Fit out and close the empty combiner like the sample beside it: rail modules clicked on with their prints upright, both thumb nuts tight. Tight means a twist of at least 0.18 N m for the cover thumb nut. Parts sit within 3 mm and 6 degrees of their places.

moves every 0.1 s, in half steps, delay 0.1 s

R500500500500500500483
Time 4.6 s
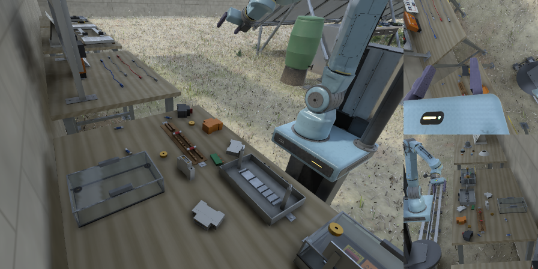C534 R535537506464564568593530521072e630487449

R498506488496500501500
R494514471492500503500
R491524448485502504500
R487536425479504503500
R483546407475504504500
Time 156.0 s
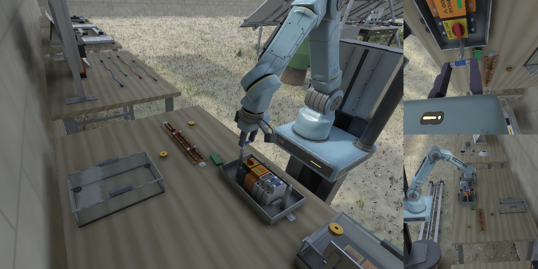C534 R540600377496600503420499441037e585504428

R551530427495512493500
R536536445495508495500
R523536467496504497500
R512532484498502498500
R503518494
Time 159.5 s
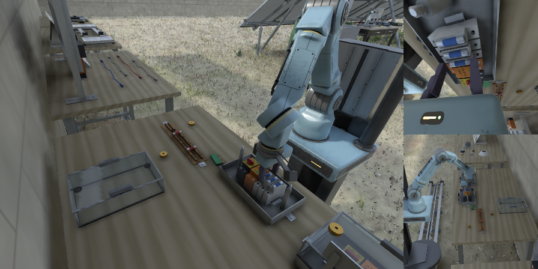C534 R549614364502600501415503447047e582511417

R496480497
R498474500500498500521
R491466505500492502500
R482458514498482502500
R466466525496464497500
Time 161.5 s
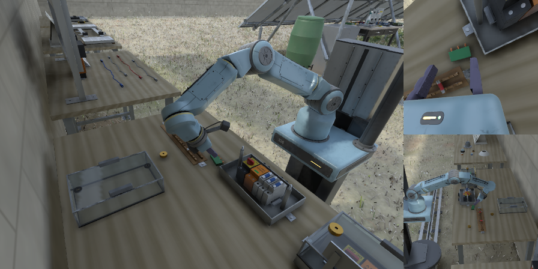C534 R515618393563575523532502405068e542550429

R495510507499494492500
hold
hold
hold
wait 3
R512510500500498500500
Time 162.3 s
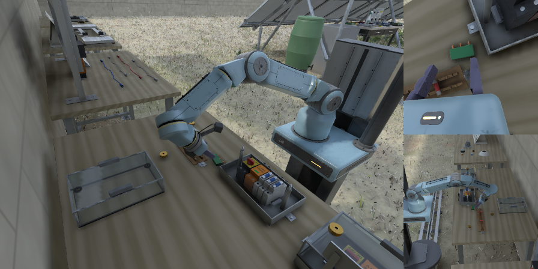C534 R514619394565572524535500406068e541552429

R524522500500496498500
R528526500500496498500
R526528502500496500500
R520524503
R512522502500498500500
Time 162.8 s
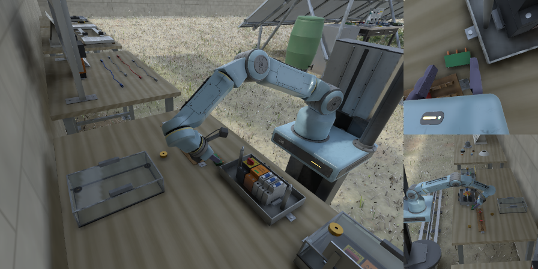C534 R520625394564572526538500407068e541551430

R504520501
R502516502
hold
R500502500
hold
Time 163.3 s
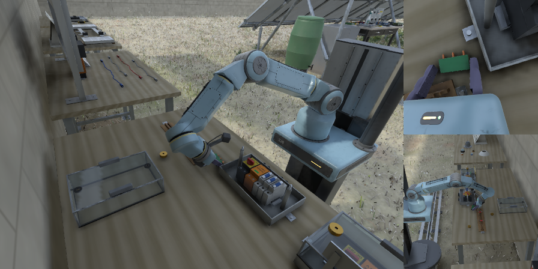C534 R521629394564572527538500408068e541552430

R500500500500500500481
hold
hold
hold
hold
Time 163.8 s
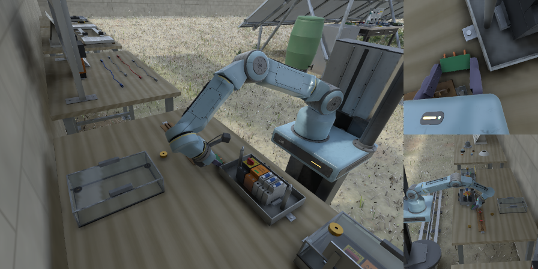C534 R521629394564572527538500408056e541552430

hold
hold
R500500500500500500490
hold
hold
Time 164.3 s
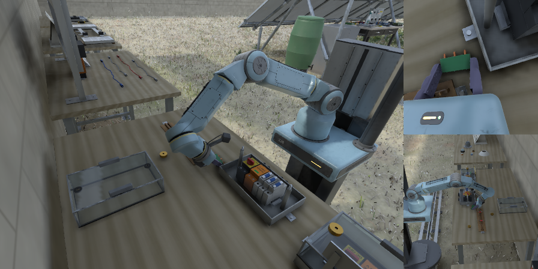C534 R521629394564572527538500408056e541552430

hold
hold
R500490500
R500478500
R503464496506506503500
R505452493515516506500e512472498
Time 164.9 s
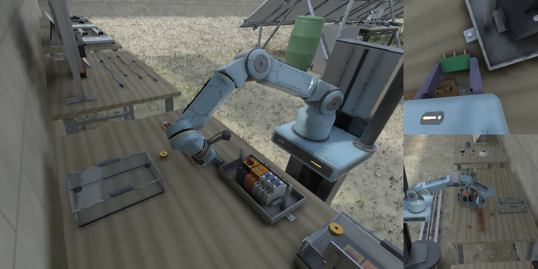C534 R521625394564572527536502407056e542550430

R511442483531530513500
R515436478542544516500
R518436472548548519500
R518440474550550519500
R520448473551552522500
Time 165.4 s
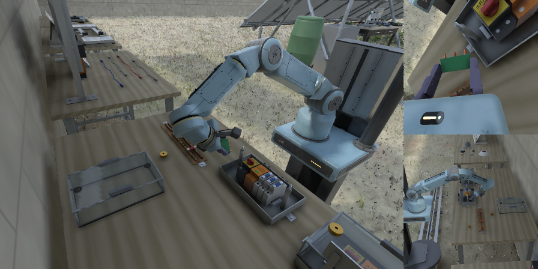C534 R526607388564571529491544411056e549540423

R520456473553554524500
R520466471553556524500
R520476471553556524500
R520484471557558526500
R520492471555556526500
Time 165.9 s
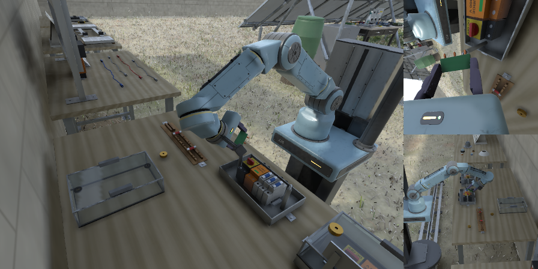C534 R531600380563571532445569454056e558535413

R520500471555556528500
R520504471555556528500e525504465
R520506471555558528500
R520510471555558528500
R520512471554556530500
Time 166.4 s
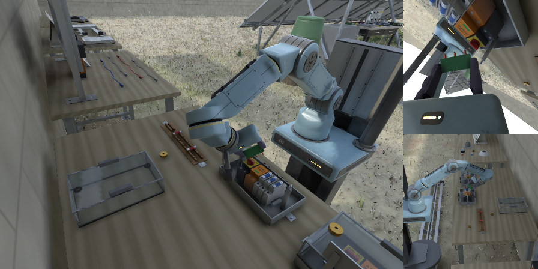C534 R537601372562570535422556525056e565537402

R520516471554556530500
R520518473551552528500
R518520474549550527500
R515518478541542524500
R513518482533534521500
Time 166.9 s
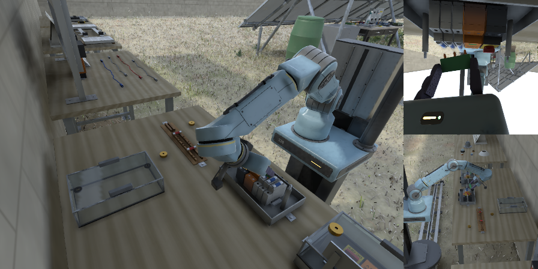C534 R542605365561570538438513577056e573543390

R508522489522522513500
R505524495511512506500
R500516498504506503500
R500506500
hold
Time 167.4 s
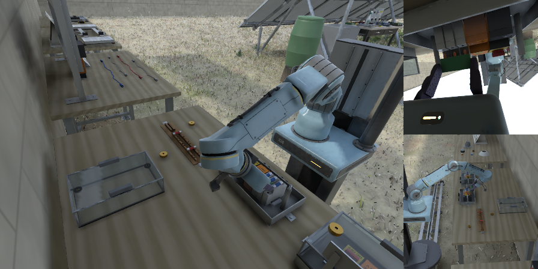C534 R543610363561570538447500585056e575546387

R500500500
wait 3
R502502500
R506504499
R508506499
R508508499
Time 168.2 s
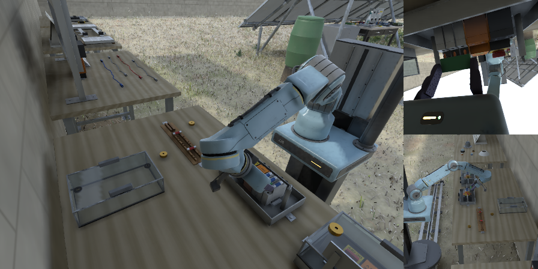C534 R544611363561570538447500585056e576546386

R508508499498500498500
R504510499
R500510500
R500512500
R502512498
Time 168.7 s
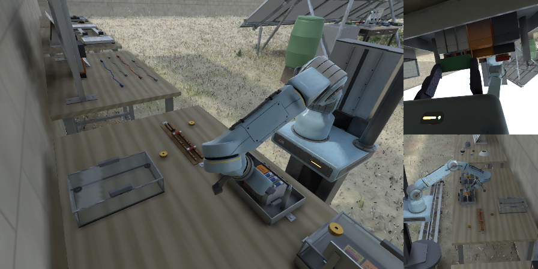C534 R545613363561569538447501585056e576546385

R500512498
R500510500
R500512500
R500500500
hold
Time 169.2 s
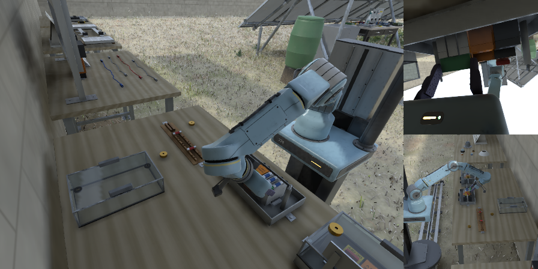C534 R545614363562569538447501585056e576547385

hold
hold
hold
hold
R500500500500500500510
hold
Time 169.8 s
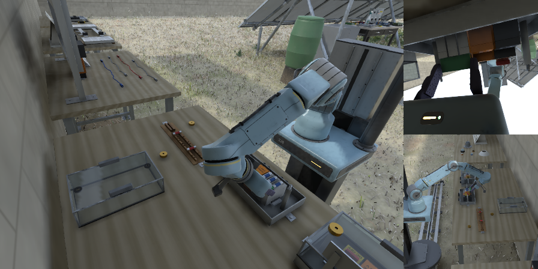C534 R545614363561569538447501585057e576547385

hold
hold
R502500498
hold
hold
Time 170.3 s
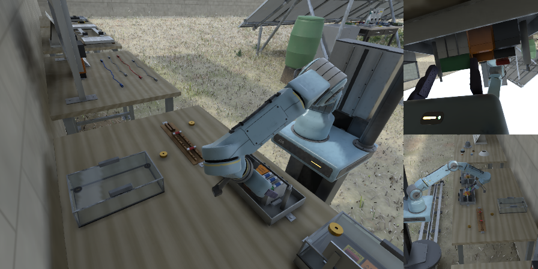C534 R545614363561569538447501585066e576547385

R500494502
R497486504
R497472504
R498464500500500502460
R490464499495500507500
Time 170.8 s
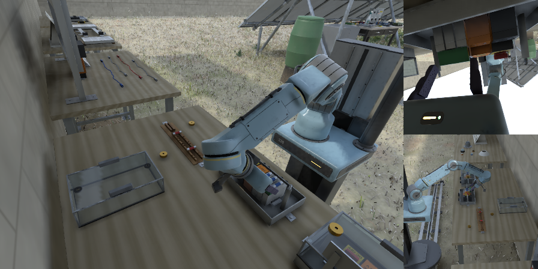C534 R545609364561570538447501584065e577544387

R476470497490500515500
R453486493482502528500
R431500488474502539500
R415506488469502544500
R407506488471500544500
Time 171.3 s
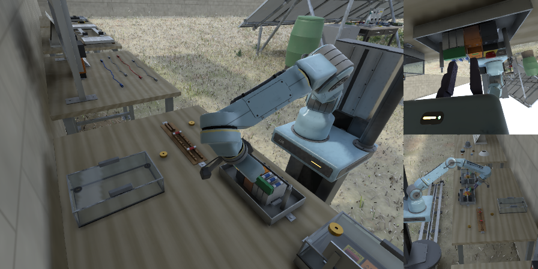C534 R531606361540589522447503585026e579539388

R405504488474500543500
R401504488476502543500
R399504487476502543500
R399504487476500541500
R397502487476500541500
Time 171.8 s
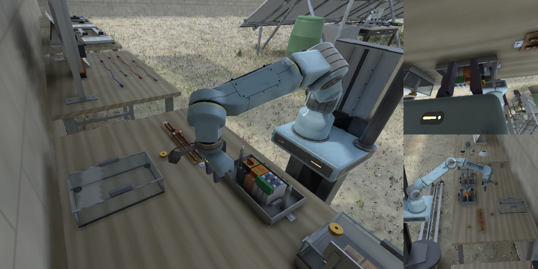C534 R502606357500600497446502584026e575539391

R398502489478500541500
R398500489476500543500
R399498487476500543500
R398498489476502543500
R399500487476500541500
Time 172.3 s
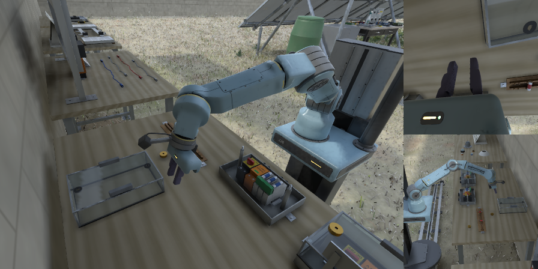C534 R475606353464590476447501584026e569543393

R402498490478500537500
R404498490481500534500
R414500492486500526500
R422500493489500519500
R438498495
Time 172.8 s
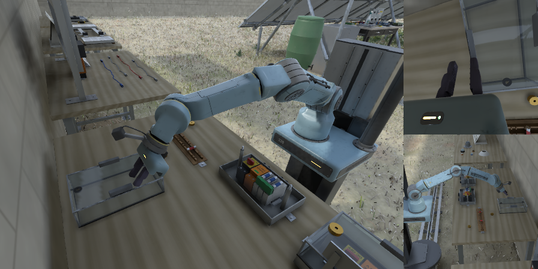C534 R454605350445576465446500584026e557555399

R454500497497500504500
R476502499
hold
hold
hold
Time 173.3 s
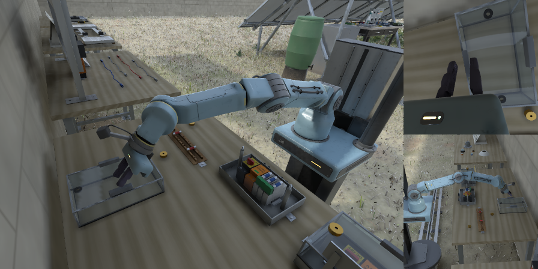C534 R449605350444575464446500584026e551563402

hold
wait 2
R504512499
R507522495500498500500
R509528493
R507526495500498502500
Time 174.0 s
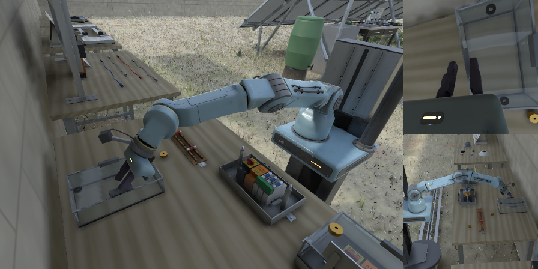C534 R450609349444574464446500584026e552563401

R505522495
R503520496500498500500
R500518500
R500512500
hold
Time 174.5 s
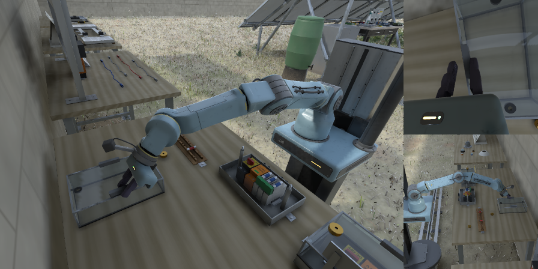C534 R450614348444574463445500583026e553564400

hold
R500500500500500500481
hold
hold
hold
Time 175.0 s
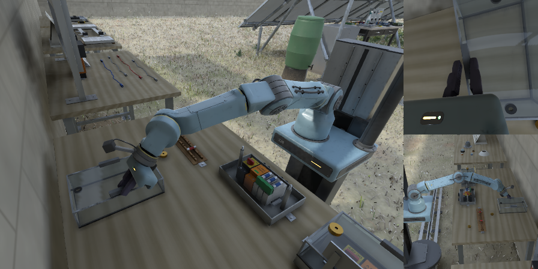C534 R450614348444574463445500583012e553564400

hold
hold
hold
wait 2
R500492500
R502480500
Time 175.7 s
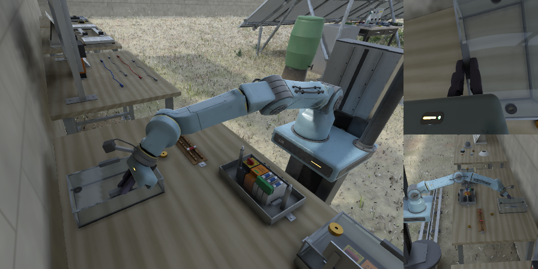C534 R450614348444574463445500583011e553564400

R512460504502496498500
R527444506505490497500
R555428512509480495500
R579420515513472494500
R592420519513468492500
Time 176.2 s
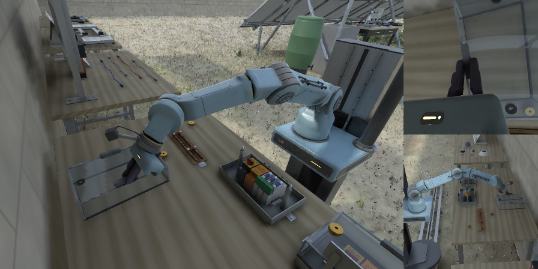C534 R461598351452578460434498575011e560545401

R592426521513466492500
R594434522511462492500
R602440521509460491500
R604454523509460493500
R605464525507458493500
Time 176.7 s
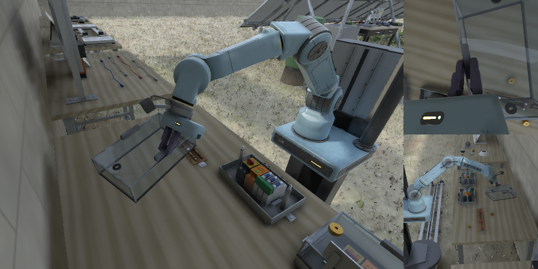C534 R484582357470584455414497551011e574520411

R609474526505456493500
R609482526503456492500
R611488526501456494500
R607492526499456494500
R607496528497456495500
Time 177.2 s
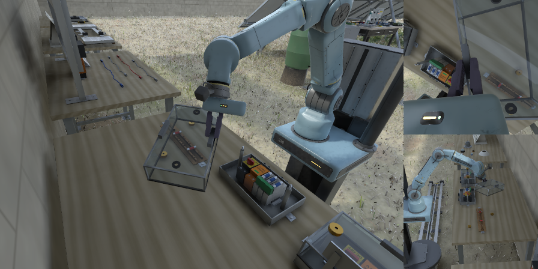C534 R513577364494586450401501513011e586504424

R609498526495456495500
R611500528490456497500
R607506528488458496500
R607514528486458496500
R605522525486460496500
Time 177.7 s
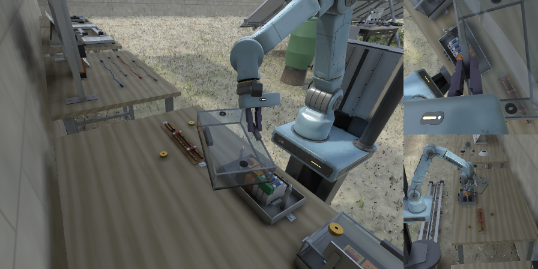C534 R542578372518582445404503473011e596496436

R596542524486464498500
R582560522486470498500
R556572516490480499500
R529570508494488499500
R514558504
